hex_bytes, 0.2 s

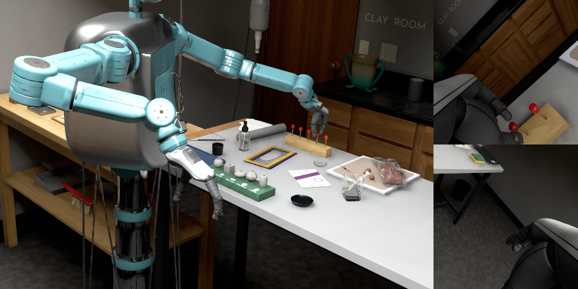R -18 607 1219, 0 100 1, 81 0 -58, 96, tips 15 -12 123, 21 106 124, 4 106 125. L 421 745 2157, 0 100 0, -71 0 -70, 11, tips 15 -29 124, 15 -66 125, 6 -44 74. Base. Camera 829, 1 35 94, 100 -4 0

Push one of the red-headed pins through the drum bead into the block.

800800800800800800000800800800800800800800800800800800800800800800F2B8027BD7FF802840801800800800800800800
